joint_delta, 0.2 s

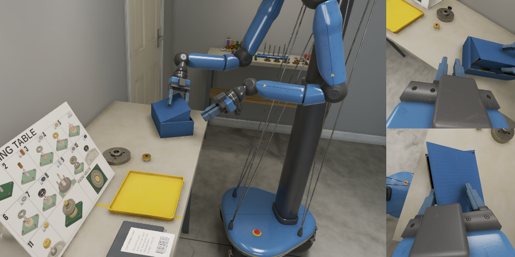R joints -11 16 80 36 -83 -95, 538 11 107, 7 62 -78, 95 20 24, 69. L joints -23 -28 117 -42 -46 55, 427 184 129, 82 17 -54, 23 -97 4, 18. Torso joints 816. Base. Camera 590 1351 666, -9 -89 -45, -100 7 6

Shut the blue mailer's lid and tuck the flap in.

R500518466497474518510 L577524545680436280540 B500500500
